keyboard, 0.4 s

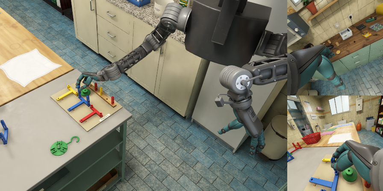R -284 1058 1062, -57 68 -46, -69 -10 71, 4, tips 15 36 124, 24 56 125, 5 55 125, -10 42 56. L 357 683 475, -10 100 -1, -78 -7 63, 96, tips 15 12 123, 21 -106 124, 4 -106 125, -13 -107 122. Base. Camera 1149, 6 72 70, 100 -8 0

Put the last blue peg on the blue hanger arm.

R> d1 f14 x4
